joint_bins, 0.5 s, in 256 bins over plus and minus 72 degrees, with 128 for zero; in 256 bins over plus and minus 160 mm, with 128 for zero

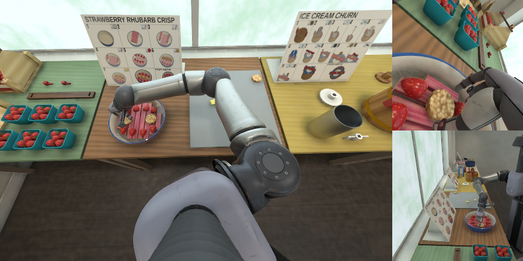R joints 81 17 87 91 -121 -51 37, 509 143 55, 2 2 -100, 69 72 3, 39, tips 12 3 105, 13 72 106, 6 37 54, -8 35 48. Torso joints 713. Base. Head -26 67. Camera 104 -26 582, 35 -17 -92, -44 -90 0

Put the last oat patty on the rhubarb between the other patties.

132 164 128 162 127 123 137 126 128 129 128 128 128 128 128 128 132 128 127 132 126 128 128 128 128 128
